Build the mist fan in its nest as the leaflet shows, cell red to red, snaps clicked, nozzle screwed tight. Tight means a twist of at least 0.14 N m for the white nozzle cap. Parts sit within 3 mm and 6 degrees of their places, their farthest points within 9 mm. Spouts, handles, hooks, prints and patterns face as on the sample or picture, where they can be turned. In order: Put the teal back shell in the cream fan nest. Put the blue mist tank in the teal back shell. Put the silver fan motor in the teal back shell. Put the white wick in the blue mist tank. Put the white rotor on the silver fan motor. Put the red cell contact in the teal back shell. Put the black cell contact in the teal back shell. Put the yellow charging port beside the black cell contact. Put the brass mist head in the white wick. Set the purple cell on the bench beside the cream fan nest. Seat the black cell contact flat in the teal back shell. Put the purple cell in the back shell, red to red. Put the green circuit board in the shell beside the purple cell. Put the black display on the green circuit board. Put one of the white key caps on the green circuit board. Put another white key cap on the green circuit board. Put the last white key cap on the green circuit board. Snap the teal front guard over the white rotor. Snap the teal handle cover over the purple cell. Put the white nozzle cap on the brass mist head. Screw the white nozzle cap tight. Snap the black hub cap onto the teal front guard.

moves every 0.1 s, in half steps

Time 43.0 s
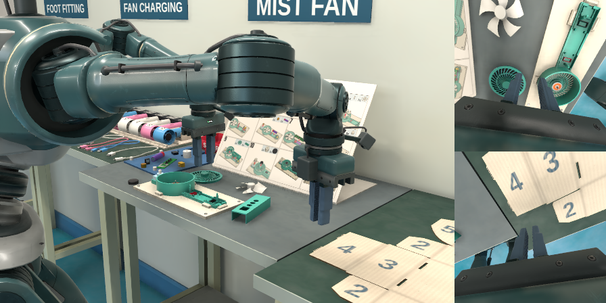C516 R541590456500600499552500415010e508517391 L487595561500600500429500430032e424517599

L598504489
L600510491
L594520491
L588532491
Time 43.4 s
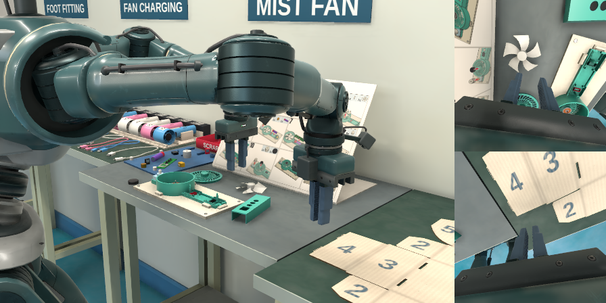C516 R541590456500600499552500415010e508517391 L508598558500600500429500430032e440521588

L566538494
L536538499
L514526502
L504512502
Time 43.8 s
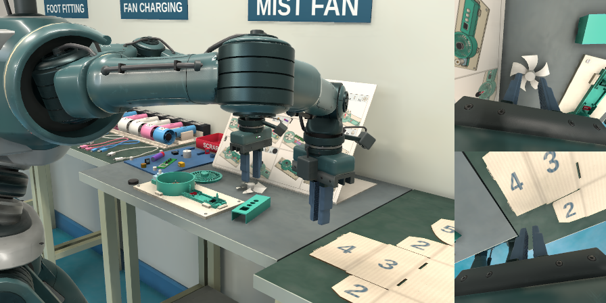C516 R541590456500600500552500415010e508517391 L515605558500600500429500430032e447528581

hold
hold
L500510502
L500520500
L500522500
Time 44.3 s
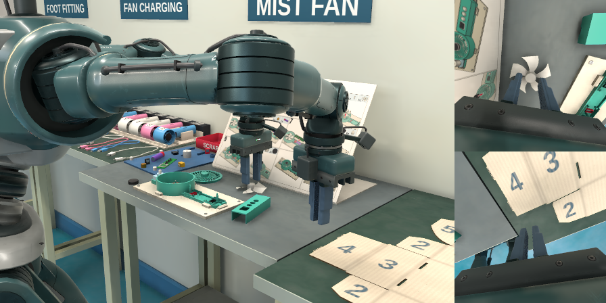C516 R541590456500600500552500415010e508517391 L515607558501600500429501430032e447529581

L500516500
hold
hold
L500500500500500500469
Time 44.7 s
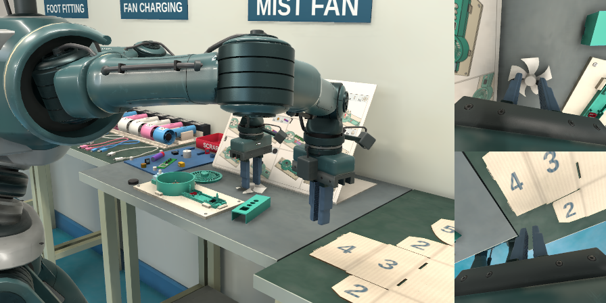C516 R541590456500600500552500415010e508517391 L515609558501600500429501430032e447530580

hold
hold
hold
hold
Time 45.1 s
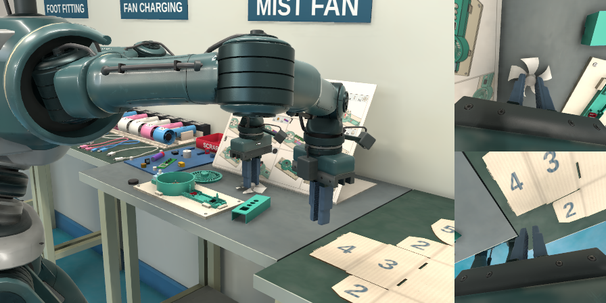C516 R541590456500600500552500415010e508517391 L515609558501600500429501430020e447530580

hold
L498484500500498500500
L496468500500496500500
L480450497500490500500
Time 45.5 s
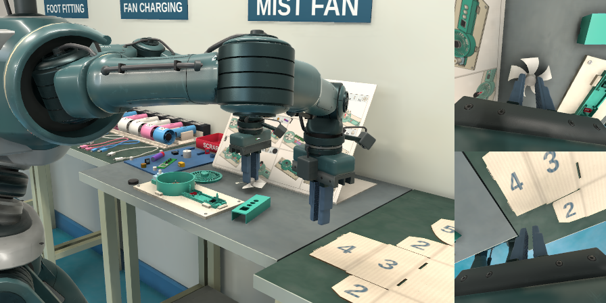C516 R541590456500600500552500415010e508517391 L515606558501600500430501429020e447528581

L458440495500486502500
L434446494500484502500
L416464491498482500500
L406482489498480500500e444466546
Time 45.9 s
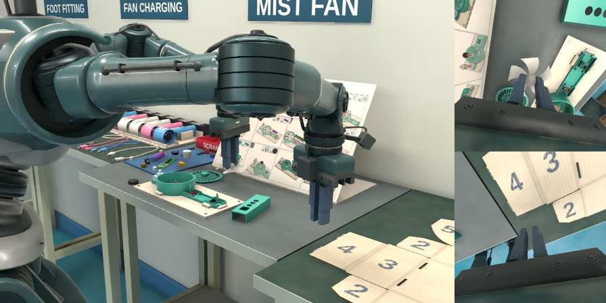C516 R541590456500600500552500415010e508517391 L499595556501600500440501420020e437520591

L402492489500480502500
L400498489500480502500
L402504491500482500500
L408510491500482500500
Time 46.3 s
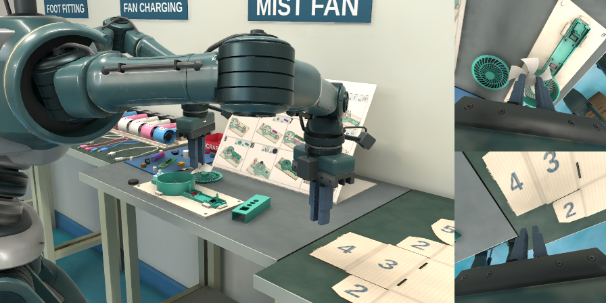C516 R541590456500600500552500415010e508517391 L480594554501600500451501413020e425515599

L416514491500482502500
L440516494498488502500
L464518497498492502500
L484512497
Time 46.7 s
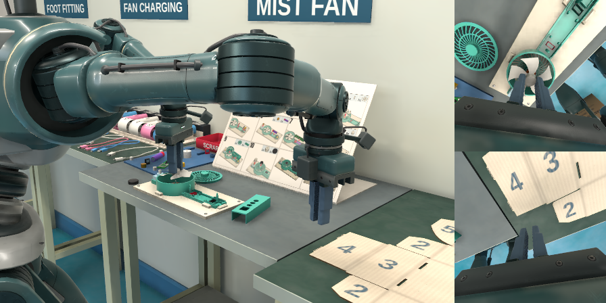C516 R541590456500600500552500415010e508517391 L466598553500600500460500408020e417516603

L496504498
hold
hold
L502510500
L502520500
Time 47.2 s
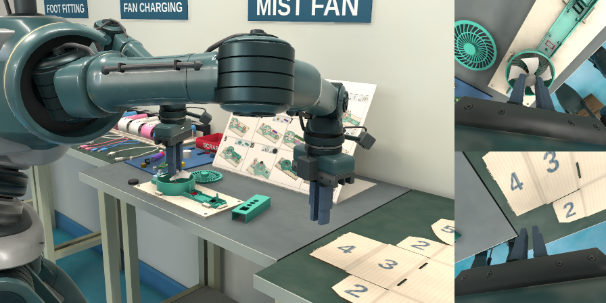C516 R541590456500600500552500415010e508517391 L466599552500600500460500408020e417517603

L500520500
L500516502
L500514502
L500514500
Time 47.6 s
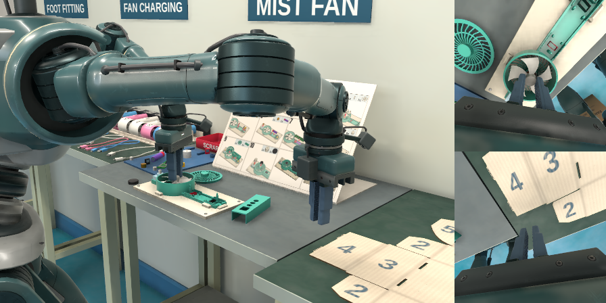C516 R541590456500600500552500415010e508517391 L466603553500600500460500408020e418519603

L498516500
L496518500e502502500
L494524502500500500500
L494532502
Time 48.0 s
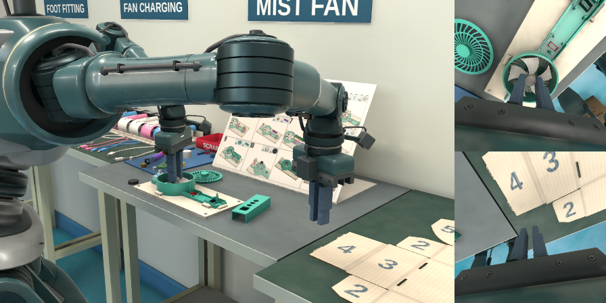C516 R541590456500600500552500415010e508517391 L466603552502600500460501408020e418519603

hold
L492532502
hold
hold
L496516502
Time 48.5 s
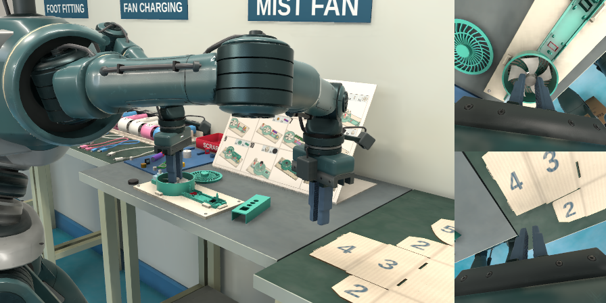C516 R541590456500600500552500415010e508517391 L466604552502600500460501408020e418519603

L498504500500500504510
L498502500500500502509
L502498500
hold
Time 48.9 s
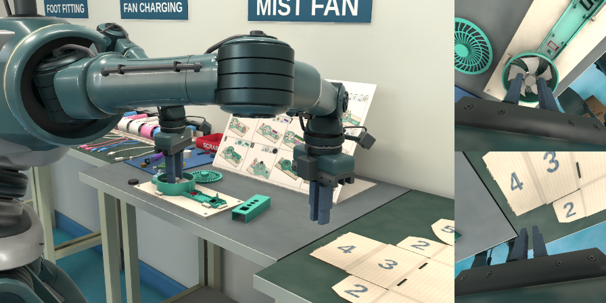C516 R541590456500600500552500415010e508518391 L466604552501600500460500408029e418519603

hold
L500498500
L500494500
L500482502500494500500
L500472508500486500500
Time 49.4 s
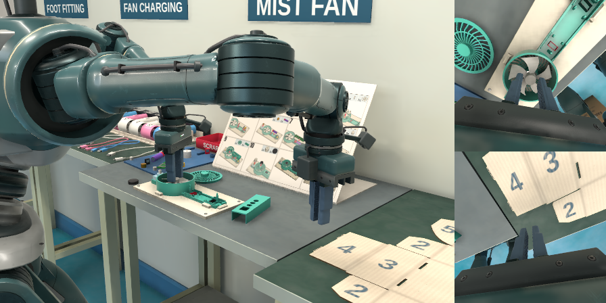C516 R541590456500600500552500415010e508517391 L466602553501600500462501408029e418518603

L505468522500476500500
L507472536500468500497
L510476546500462500500
L510482550500462500500
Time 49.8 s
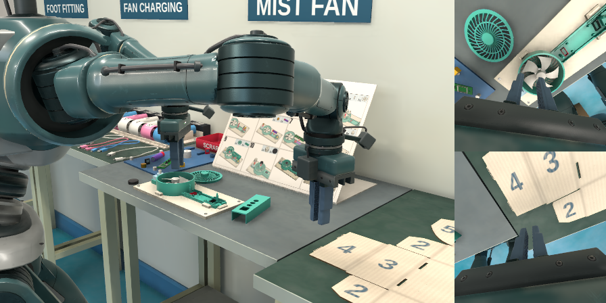C516 R541590456500600500552500415010e508517391 L467596560501600500483500401026e412516605

L510488550500462502500e478490507
L512490552500462500500
L512492550500464500500
L510496552500464500500
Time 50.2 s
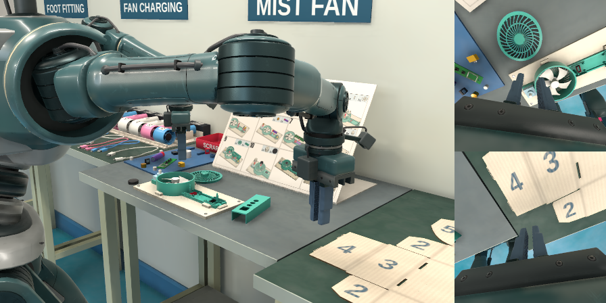C516 R541590456500600500552500415010e508517391 L469593569501600500508500400026e407515606

L510496552500462500500
L510496552500462500500
L512498552500464500500
L512498552500464500500
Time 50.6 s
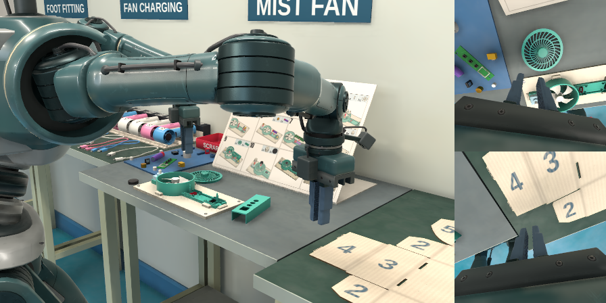C516 R541590456500600500552500415010e508517391 L472592580501600500535500406026e404516607

L510498552500462500500
L510500552502462500500
L512500554502464500500
L512500552500464500500e506494498
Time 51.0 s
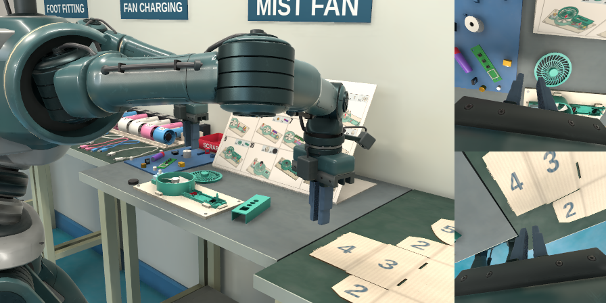C516 R541590456500600500552500415010e508517391 L474592593501600500563500422026e403516607

L510500552500462500500e506494498
L512500554500462500500e502504500
L510502554500462500500e506508500
L510504552500464500500
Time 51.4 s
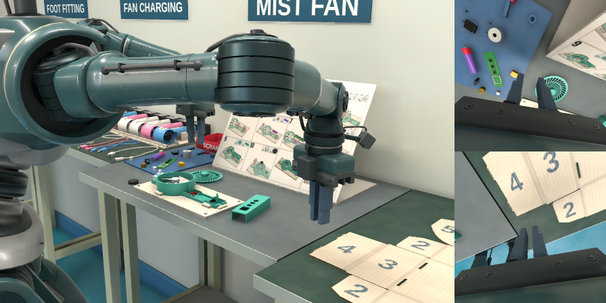C516 R541590456500600500552500415010e508517391 L477592605501600500582499443026e404517607

L512502550502464500500
L512502552502462500500
L510506552500462500500
L510508552500464500500
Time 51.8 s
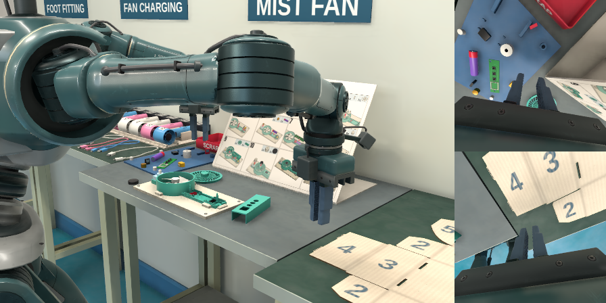C516 R541590456500600500552500415010e508517391 L479593616500600500595500468026e407518607

L512508552500464500500
L512508552500462500500
L510512550500462500500
L510516552502464500500
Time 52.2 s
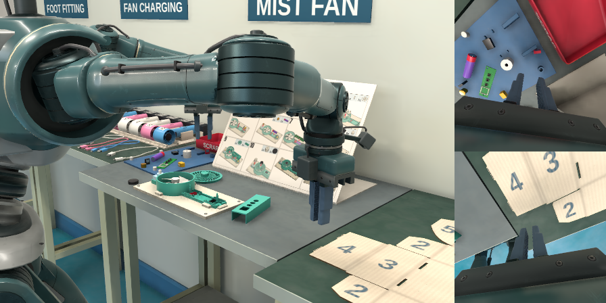C516 R541590456500600500552500415010e508517391 L481595627500600500600500496026e412521605

L510522548502464500500
L509528542500464500500
L507530530500468500500
L503528516502476500500
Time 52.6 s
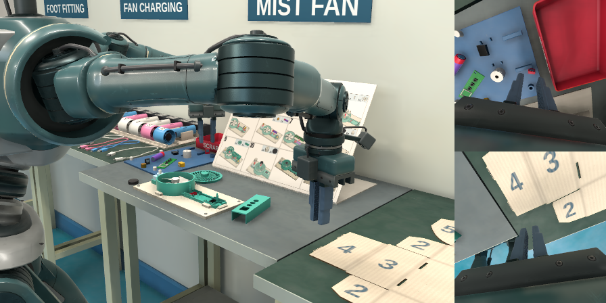C516 R541590456500600500552500415010e508517391 L483601636500600500598500522026e418526603

L500518506502486500500
hold
hold
hold
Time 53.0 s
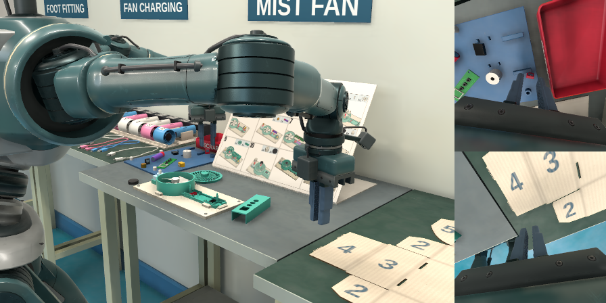C516 R541590456500600500552500415010e508517391 L483603636500600500596500528026e419527603

L500510500
L500520500
L500522500
L500516500
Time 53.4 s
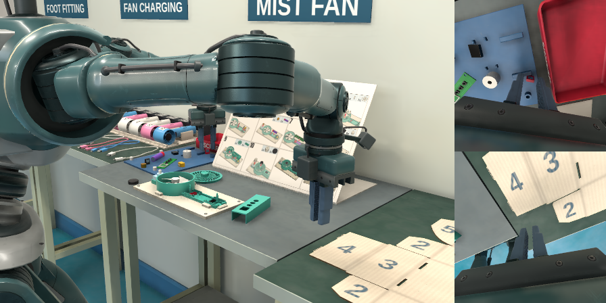C516 R541590456500600500552500415010e508517391 L483607637500600500596500528026e420529602

hold
L502504500
L502500500500500500475
L500500500
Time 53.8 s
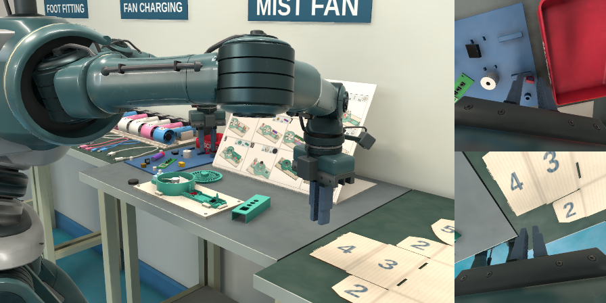C516 R541590456500600500552500415010e508517391 L483607636500600500596500528021e420530602

hold
hold
hold
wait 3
L500482500
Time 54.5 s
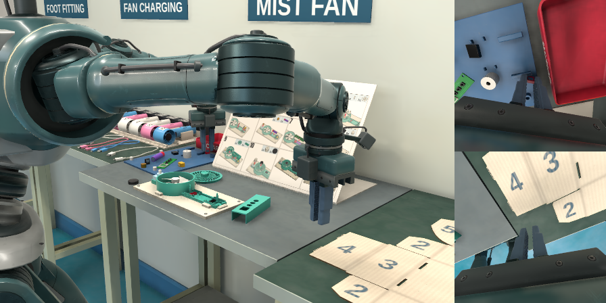C516 R541590456500600500552500415010e508517391 L483607637500600500596500528014e420530602

L500460500500502500500
L500442498500508500500
L498436494500514500500
L499440484500526500500
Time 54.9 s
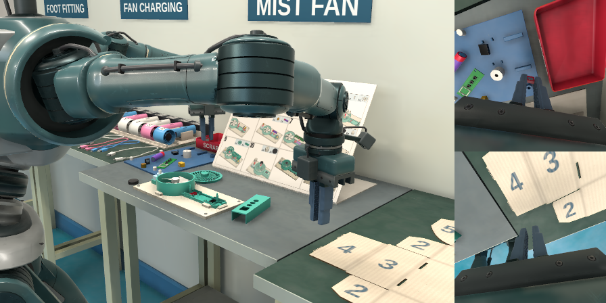C516 R541590456500600500552500415010e508517391 L483598636500600501597500524014e417524603

L499450472498534500500
L499460460498538500500e480470507
L498468452500540500500e480472507
L496478448500538500500e476476505
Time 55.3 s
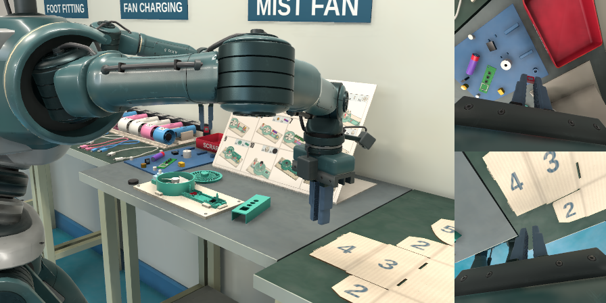C516 R541590456500600500552500415010e508517391 L483588629501600500600499499014e413517605

L496484446500538500500
L496486444500538500500
L498486442498540500500
L496490444498540500500
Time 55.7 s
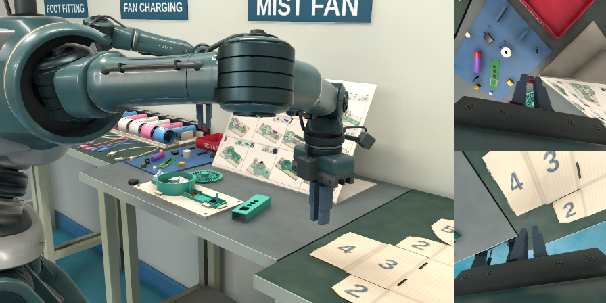C516 R541590456500600500552500415010e508517391 L482584616501600500594499466014e409514606

L496492444500538500500
L498494442500538500500
L498496442500538502500
L496498442500538502500
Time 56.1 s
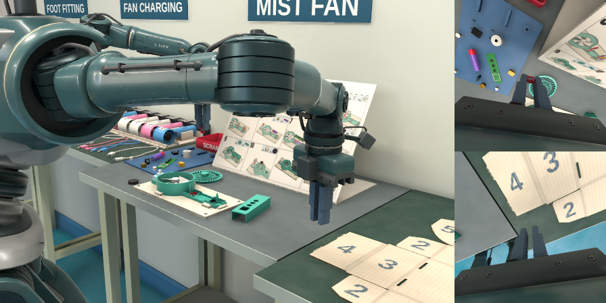C516 R541590456500600500552500415010e508517391 L481582604500600501581500441014e407513606

L498496442500540500500
L498498444498540500500
L498498444498538500500
L496500442500538500500
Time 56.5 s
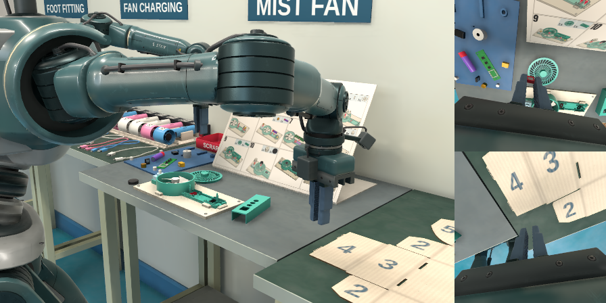C516 R541590456500600500552500415010e508517391 L481582591500600500560500420014e408512606

L496500442500538500500
L496502442500538500500e514490494
L498502442498538500500
L498502442498538500500
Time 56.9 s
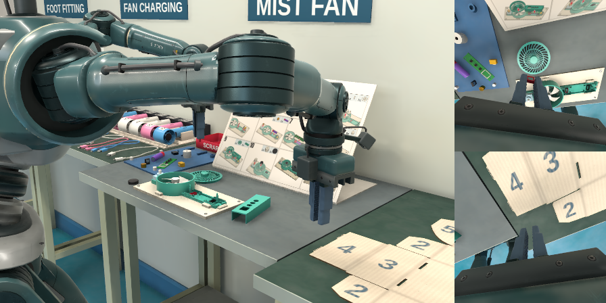C516 R541590456500600500552500415010e508517391 L480582579500600500534500406014e411511604

L496506444500538500500
L496508442500540500500
L498508444500538500500
L498510444500538500500
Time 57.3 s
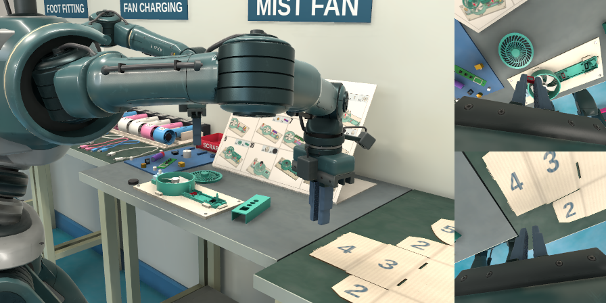C516 R541590456500600500552500415010e508517391 L479584566500600500505500400014e416511603

L496512444500538500500
L496514444498538500500
L498518446500538500500
L498522448500538500500
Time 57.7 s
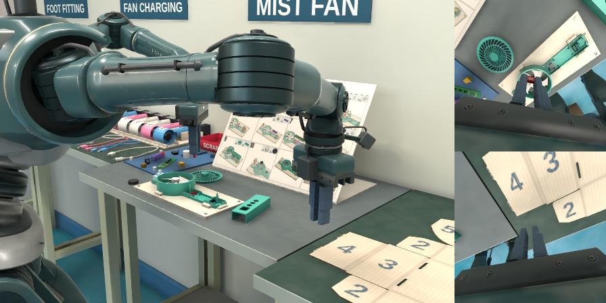C516 R541590456500600500552500415010e508517391 L479587554500600501476501403014e422512600

L498526448500538500500e533506483
L498530454500538500500e531508483
L497536458500538500500e529514483
L497546466498538500500
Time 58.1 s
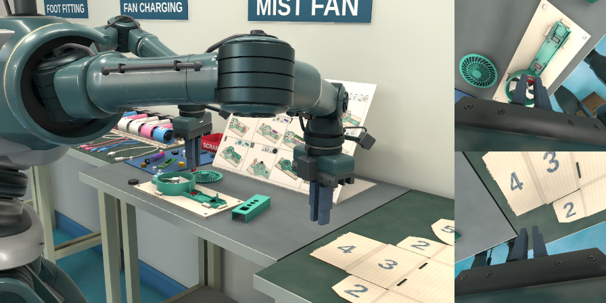C516 R541590456500600499552500415010e508517391 L478592545500600501453501412014e430515596

L499548476498538500500
L499544484500534500500
L500536492500526498500
L500522498500514498500
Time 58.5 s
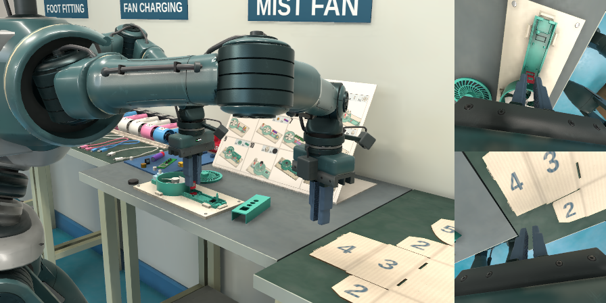C516 R541590456500600500552500415010e508518391 L478603540501600500430500429014e433520594

hold
hold
hold
L500502500
L500504500
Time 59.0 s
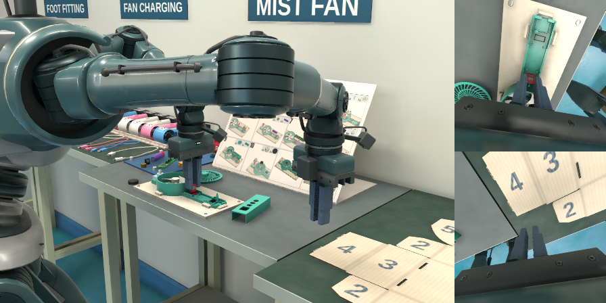C516 R541590456500600500552500415010e508518391 L478604540501600500428501430014e433521594

L500506500
L500508500
L500508500
L500508500
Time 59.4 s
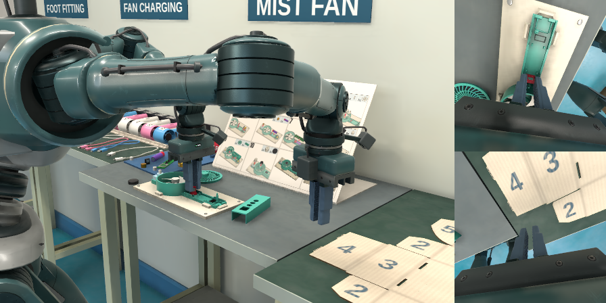C516 R541590456500600500552500415010e508518391 L478605540501600500428501430014e434522594

L500512500
L498514502
L496516502
L496518502
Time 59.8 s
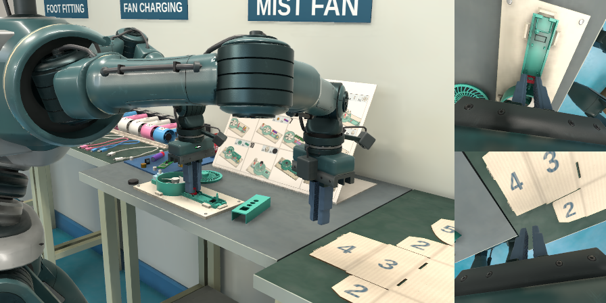C516 R541590456500600500552500415010e508518391 L478606540501600500428501430014e434522594

hold
hold
L498510502
L500502500500500502510
L500500500500500502509
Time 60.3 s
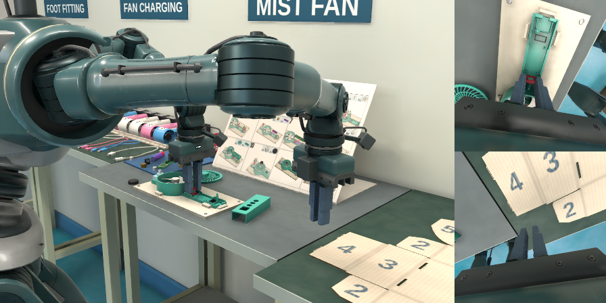C516 R541590456500600499552500415010e508518391 L478607540500600500428500430022e434522594

hold
hold
hold
L500498500
L500494500
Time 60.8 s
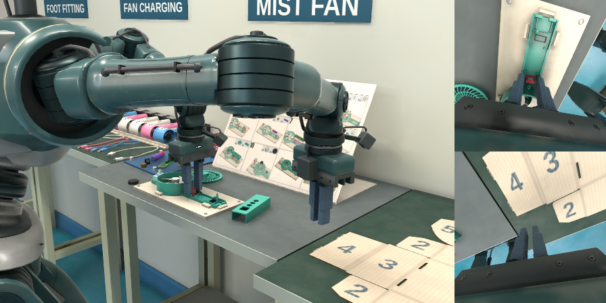C516 R541590456500600500552500415010e508518391 L478606540500600500428500430023e434522594

L500480500
L498466504500498500500
L491460516500488500500
L479464533500476500494e463472523
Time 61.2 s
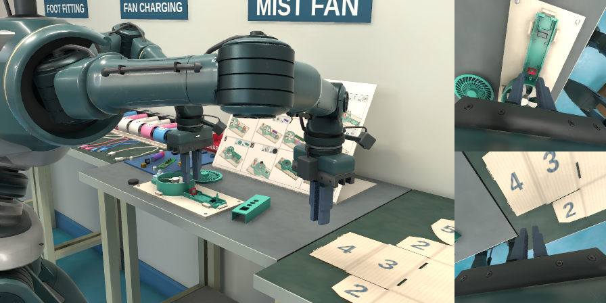C516 R541590456500600500552500415010e508518391 L477599542501600500433500426023e431519595

L470472549500466500500
L466484559500462500500
L462492563500462500500
L462494563500462500500
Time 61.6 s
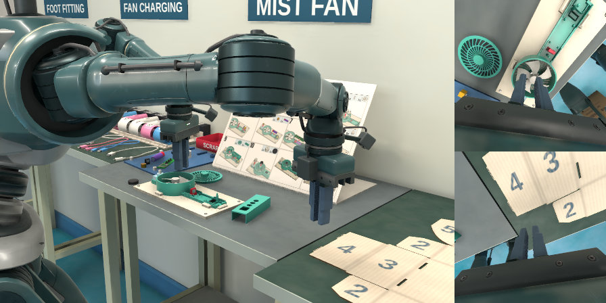C516 R541590456500600500552500415010e508517391 L469596555501600500456500410017e418516602

L462496563500462502500
L462498563500462502500
L462500563502462500500e431498518
L462500563502462500500e432498514
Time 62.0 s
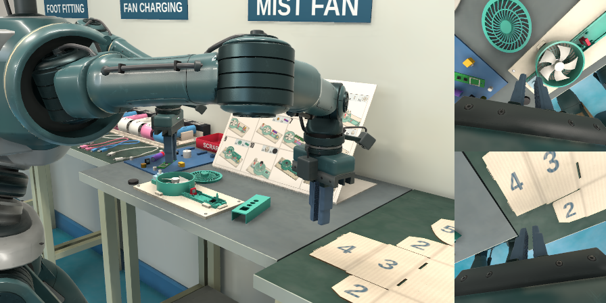C516 R541590456500600500552500415010e508517391 L462595567501600500480500402017e403516608

L462500563500462502500
L462500565500462500500
L462502565500462500500
L462502563500464500500
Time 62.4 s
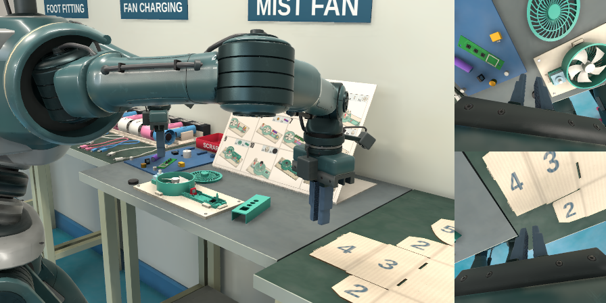C516 R541590456500600500552500415010e508517391 L453595583501600500512500401017e387518609

L462504563500462502500
L462506563500462502500
L464508561502462500500
L464510561502462500500
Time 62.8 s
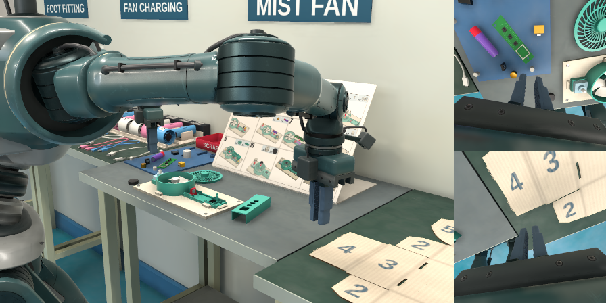C516 R541590456500600500552500415010e508517391 L446596595501600500536500407017e374521609

L464516561500462500500
L466522557500464500500
L475528541500470500500
L485528525500478500500
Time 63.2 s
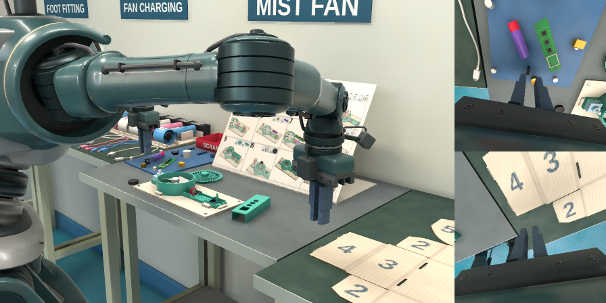C516 R541590456500600500552500415010e508517391 L438602607501600500561499421017e366524607

L494518510
hold
hold
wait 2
L502508500500498500500
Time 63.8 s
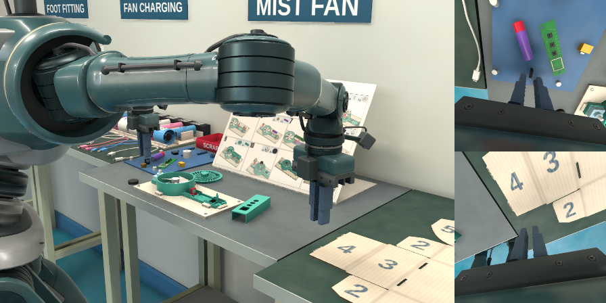C516 R541590456500600500552500415010e508517391 L438603608501600500563500422017e366524607

L502516500
Re500502500 L500518500e510494502
L500512502
L500506502
